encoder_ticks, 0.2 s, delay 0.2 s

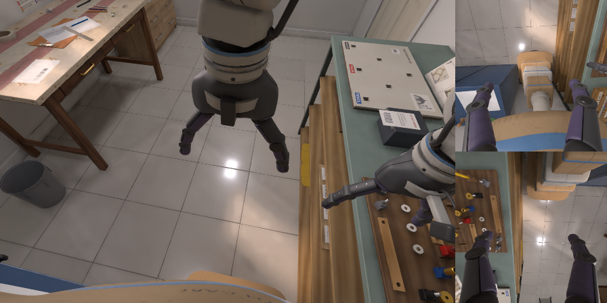R joints 111 30 -93 132 -83 19 103, 285 -198 253, 0 0 -100, 0 100 0, 126, tips 0 -74 146, 0 74 147. L joints 128 2 -88 105 -81 36 -73, 280 48 352, 0 0 -100, 0 -100 0, 126, tips 0 75 146, 0 -74 147. Torso joints 582. Base. Head 12 53. Camera 90 14 623, 58 13 -80, 21 -98 0
3314,2390,995,3555,1098,2260,3221,126,0,-74,146,0,74,147,3500,2067,1042,3244,1121,2462,1216,126,0,75,146,0,-74,147,582,0,0,2048,2186,2653

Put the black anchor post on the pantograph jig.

3314,2389,995,3554,1098,2260,3221,126,0,-74,146,0,74,147,3500,2067,1042,3244,1121,2462,1215,126,0,75,146,0,-74,147,582,-19,0,2048,2186,2653
